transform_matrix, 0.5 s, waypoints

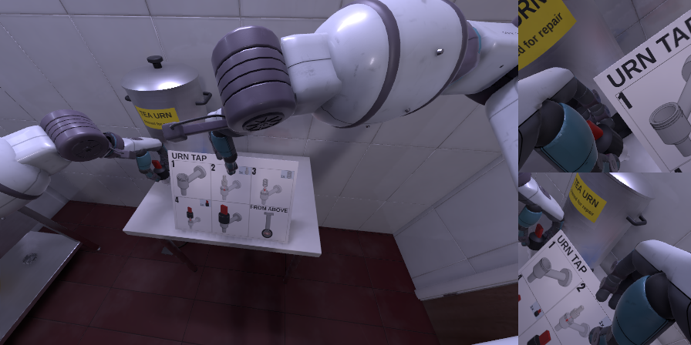R 521 30 335, 5 3 -100, 96 28 5, 36, tips 21 30 153, 33 86 154, 9 87 154. L 651 279 189, -1 0 -100, -95 30 1, 33, tips 21 -31 153, 34 -84 155, 9 -85 154. Base. Camera 201 -10 628, 67 -8 -74, -12 -99 0
right matrix: -0.283 0.958 0.049 0.521 0.959 0.281 0.027 0.030 0.012 0.055 -0.998 0.335; gripper: 0.036; thumb: 0.021 0.030 0.153; index: 0.033 0.086 0.154; middle: 0.009 0.087 0.154
left matrix: -0.300 -0.954 -0.012 0.651 -0.954 0.300 0.001 0.279 0.003 0.012 -1.000 0.189; gripper: 0.033; thumb: 0.021 -0.031 0.153; index: 0.034 -0.084 0.155; middle: 0.009 -0.085 0.154
base: 0.000 0.000 0.000

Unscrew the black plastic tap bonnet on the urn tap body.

right matrix: -0.282 0.958 0.049 0.521 0.959 0.281 0.027 0.029 0.012 0.055 -0.998 0.335; gripper: 0.037; thumb: 0.021 0.029 0.153; index: 0.033 0.086 0.155; middle: 0.009 0.087 0.155
left matrix: 0.564 -0.826 -0.010 0.651 -0.826 -0.564 0.004 0.278 -0.008 0.006 -1.000 0.193; gripper: 0.017; thumb: 0.023 -0.051 0.148; index: 0.032 -0.072 0.152; middle: 0.009 -0.072 0.150
